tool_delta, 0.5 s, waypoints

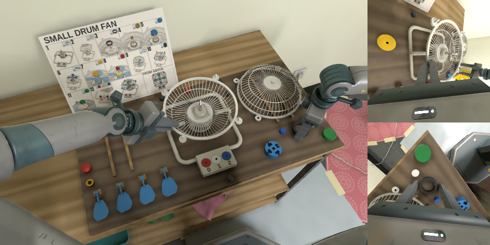R 395 824 463, 0 100 0, -51 0 -86, 72. L -52 728 426, 55 74 39, 64 -67 37, 6. Base. Camera 849, -2 86 51, 100 2 0

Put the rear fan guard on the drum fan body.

R500500500500500500460 L500500501500500500518 B500500500
